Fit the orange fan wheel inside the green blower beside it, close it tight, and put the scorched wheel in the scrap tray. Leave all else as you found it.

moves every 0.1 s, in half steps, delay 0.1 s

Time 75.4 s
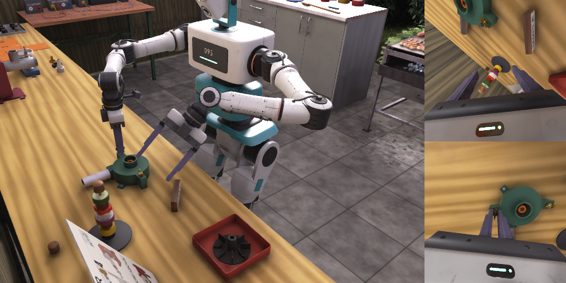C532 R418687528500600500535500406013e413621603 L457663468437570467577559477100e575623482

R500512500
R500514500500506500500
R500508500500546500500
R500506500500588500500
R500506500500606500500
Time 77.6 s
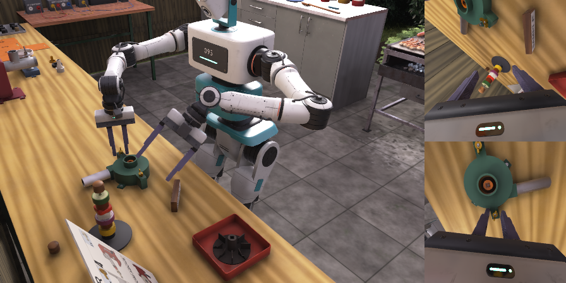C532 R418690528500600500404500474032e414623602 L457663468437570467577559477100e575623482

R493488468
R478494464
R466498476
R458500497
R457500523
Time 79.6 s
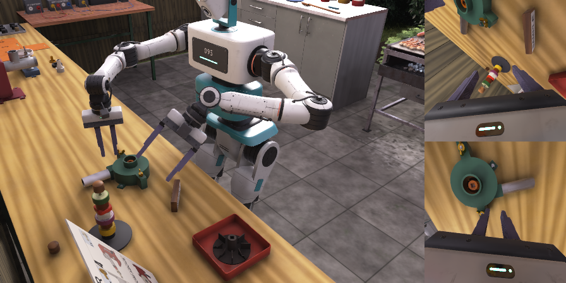C532 R407688528500600500403500474032e412622604 L457663468437570467577559477100e575623482

R533502530
R544500504
R543500477
R534500449
R512500437
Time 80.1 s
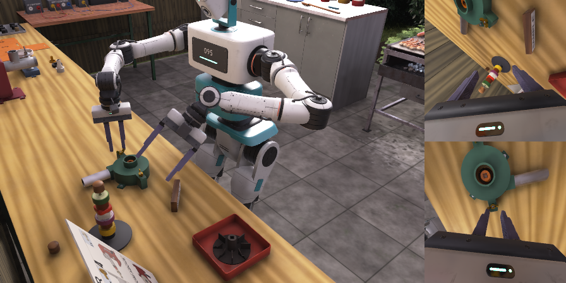C532 R416688530500600501403500474032e414622603 L457663469437570467577559477100e574623482

R487500444
R467500470
R455500497
R455500524
R467500553
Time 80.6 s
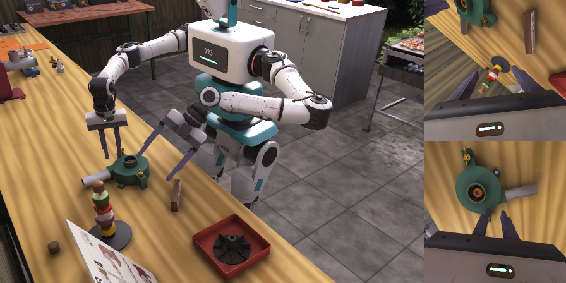C532 R410688522500600500404501474032e418621597 L457663468437570467577559477100e575623482

R489500561
R511502554
R533500530
R545500506
R543500477
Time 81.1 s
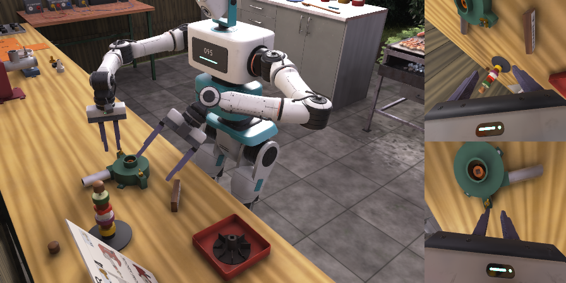C532 R412688533500600500403499474032e410622608 L457663468437570467577559477100e575623482

R533500447
R512500437
R489500446
R467500470
R456500496
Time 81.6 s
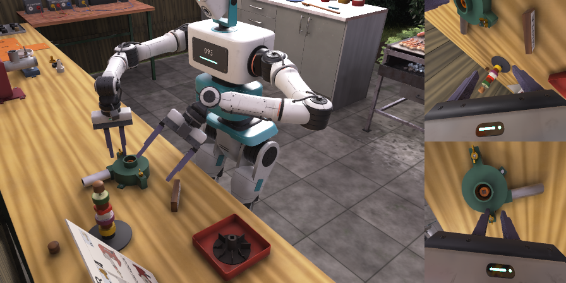C532 R415688521500600501404501474033e420622595 L458663468437570467577559477100e575623482

R456500521
R467500546
R489500554
R508502550
R514502535
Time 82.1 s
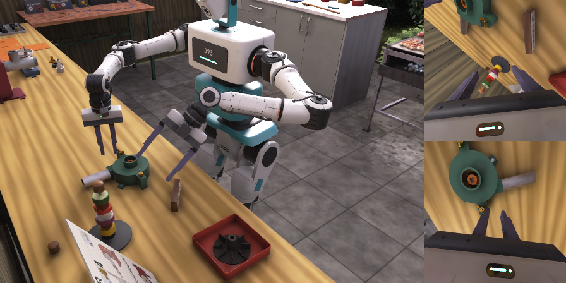C532 R408688530500600500403500474032e411622606 L457663468437570467577559477100e574623482

R502500526
R506500521
R529500515
R544502494
R540508460
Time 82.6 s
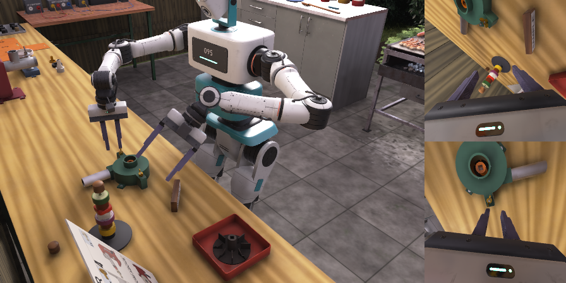C532 R413688535500600500404500474032e409623609 L457663468437570467577559477100e575623482

R526510452
R512504473
R502500496
hold
hold
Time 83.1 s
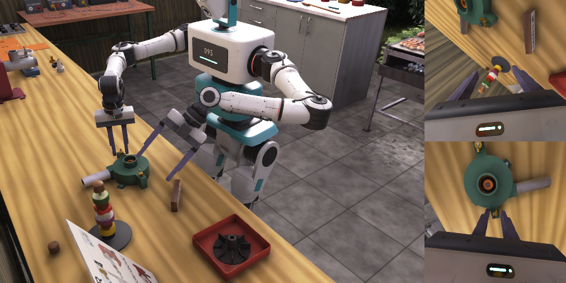C532 R418690529500600500404500474032e413623603 L457663468437570467577559477100e574623482

R499500498500500500468
hold
R500500500
hold
hold
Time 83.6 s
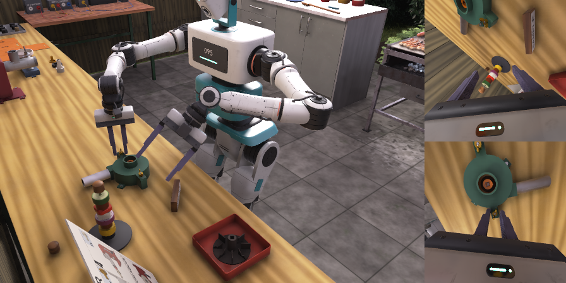C532 R418690528500600500404500474014e413623603 L457663468437570467577559477100e574623482

hold
R499500498498524501500
R499500498498568501500
R499500498500598500500
R499500498500606500500
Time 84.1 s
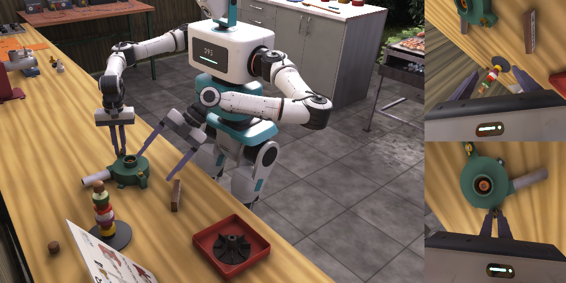C532 R418690528500600500400500507013e413623603 L457663468437570467577559477100e575623482

R497500500500606500500
R497500500501608502500
R498500501501608502500
R498500501501608502500
R498500501500584500500
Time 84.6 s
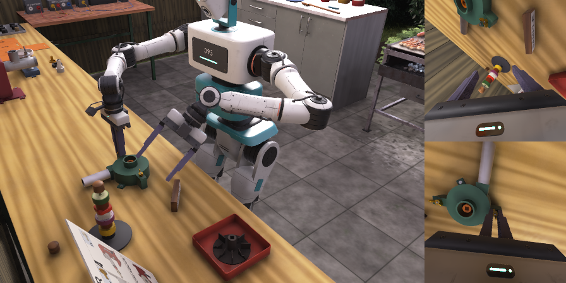C532 R418690528500600500451500587013e414624603 L457663468437570467577559477100e575623482

R498500501500542500500
R500500500500514500500
hold
hold
R498500501500504500522
hold
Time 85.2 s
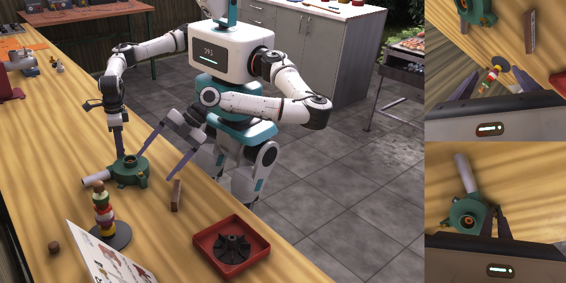C532 R418690528500600500477500597013e414624603 L457663468437570467577559477100e574623482

hold
hold
hold
R502500499
R502490499
R502468499
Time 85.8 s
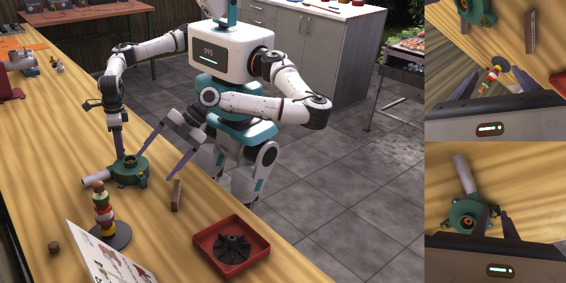C532 R417690528500600500478500598035e414624603 L457663468437570467577559477100e574623482

R497444502494498502540
R492426509486494505540
R484432515476490508540
R477454520465484514525
R472472526458482517500
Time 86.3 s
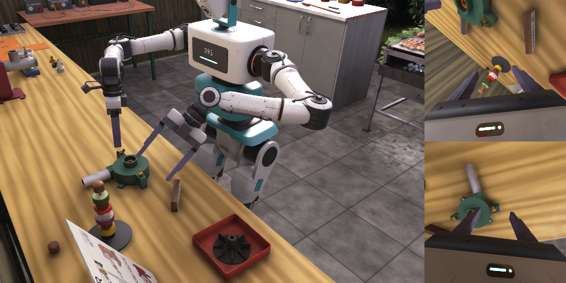C532 R415674530495599486472512595100e406618616 L457663468436570467577559477100e575623482

R474474528456482518500
R475474527457482520500
R475474527459482522500
R477474525463484521500
R480478523467488520500
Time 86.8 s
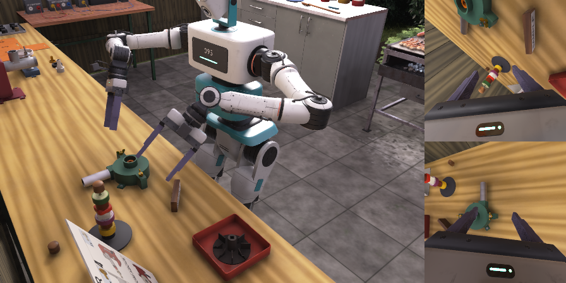C532 R407667538482583446452540578100e399623648 L457663468436570467577559477100e575623482

R486482518475490517500
R490488513483494511500
R495492506492496506500
R498498501497498502500
hold
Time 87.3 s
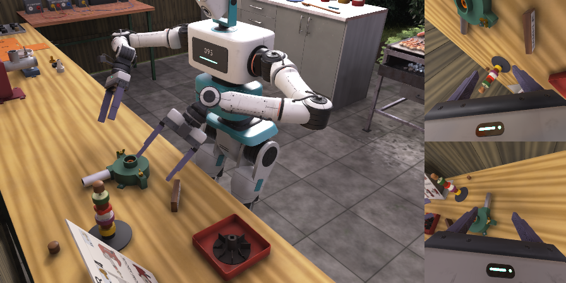C532 R405663542478570432442547567100e400626660 L457663468437570467577559477100e575623482

hold
hold
hold
hold
hold
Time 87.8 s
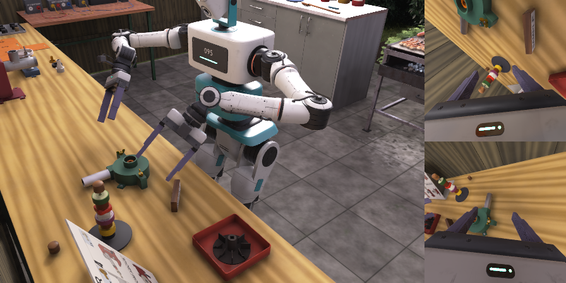C532 R404663542478569431442547566100e400626660 L457663468437570467577559477100e575623482

hold
hold
hold
hold
hold
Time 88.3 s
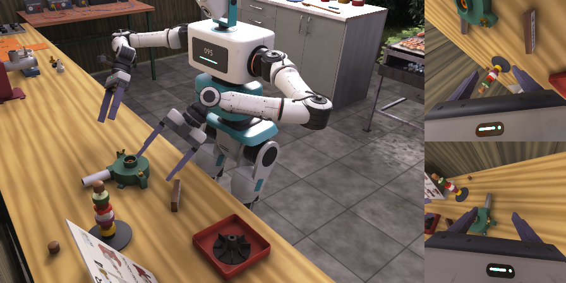C532 R404663542478569431442547566100e400626660 L457663468437570467577559477100e574623482

done
